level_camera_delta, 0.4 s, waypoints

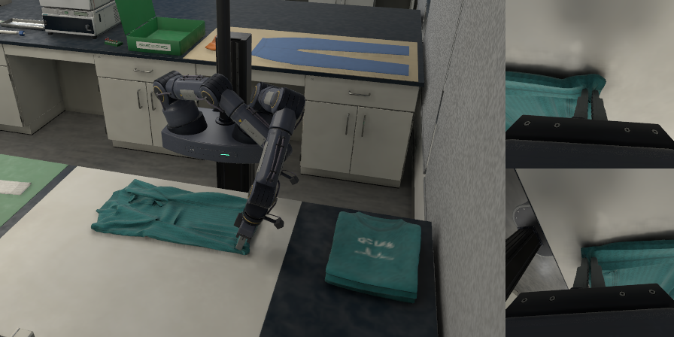R 34 1099 1542, -30 95 8, -26 0 -97, 4. L -36 1100 1283, -30 95 9, -26 0 -97, 5. Base. Camera 1128, 0 53 85, 100 0 0

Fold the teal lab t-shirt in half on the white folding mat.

R508490498503500510496 L508491498503500513495 B500500500
